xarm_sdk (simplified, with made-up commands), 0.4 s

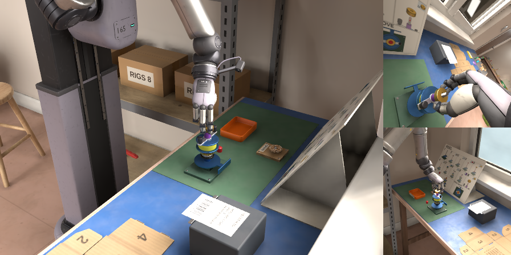R 447 -82 131, 0 0 -100, 45 -89 0, 27, tips 13 16 105, 20 55 106, 5 56 106, -8 34 55. Base. Camera 932 -831 652, -50 70 -51, 82 57 -1
arm.set_servo_cartesian([447.5, -82.1, 130.5, 179.8, 0.0, 26.7])
arm.set_gripper_position(280)
arm.move_thumb(12.7, 16.5, 104.5)
arm.move_index(20.5, 55.4, 105.9)
arm.move_middle(5.0, 56.0, 106.1)
arm.move_ring(-8.3, 34.0, 55.2)
base.move(0.0, 0.0, 0.0)

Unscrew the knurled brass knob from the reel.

arm.set_servo_cartesian([448.4, -81.5, 130.3, 179.8, 0.2, 54.7])
arm.set_gripper_position(85)
arm.move_thumb(13.8, 30.4, 101.0)
arm.move_index(19.1, 47.4, 103.3)
arm.move_middle(5.1, 48.1, 102.3)
arm.move_ring(-8.3, 34.0, 52.2)
base.move(-0.1, 0.0, 0.0)
